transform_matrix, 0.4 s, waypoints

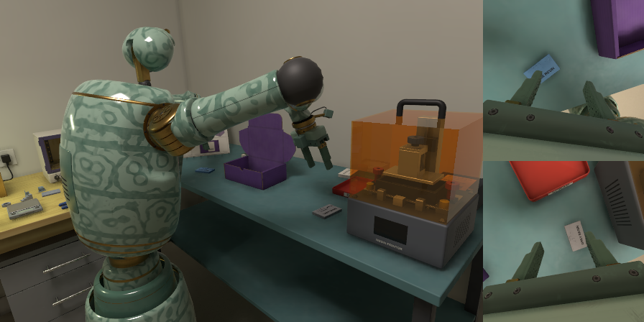R 533 -322 142, 27 -19 -94, -11 -98 16, 68. L 445 254 123, 12 -21 -97, -36 -92 16, 68. Base. Camera -166 -934 435, 53 80 -28, 82 -57 -7
right matrix: 0.955 -0.111 0.274 0.533 -0.060 -0.981 -0.187 -0.322 0.289 0.162 -0.943 0.142; gripper: 0.068
left matrix: 0.924 -0.363 0.120 0.445 -0.333 -0.919 -0.213 0.254 0.188 0.157 -0.970 0.123; gripper: 0.068
base: 0.000 0.000 0.000

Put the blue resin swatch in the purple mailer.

right matrix: 0.966 -0.012 0.260 0.508 -0.009 -1.000 -0.013 -0.362 0.260 0.010 -0.966 0.065
left matrix: 0.494 -0.866 0.075 0.441 -0.858 -0.500 -0.117 0.286 0.139 -0.006 -0.990 0.061
base: 0.000 0.000 0.001
